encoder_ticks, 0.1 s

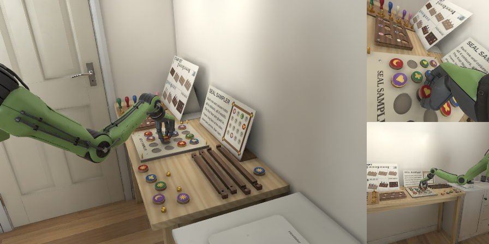R joints 39 -4 67 -69 -6, 688 -105 41, 0 0 -100, 99 13 0, 33, tips 15 22 124, 24 69 125, 6 70 125, -10 42 56. Torso joints 688. Base. Camera -131 -828 561, 74 56 -39, 58 -81 -7
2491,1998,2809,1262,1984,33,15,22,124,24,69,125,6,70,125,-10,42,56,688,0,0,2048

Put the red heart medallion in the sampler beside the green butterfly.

2487,1998,2801,1275,1983,18,16,36,121,23,63,124,6,63,123,-10,42,56,688,0,0,2048
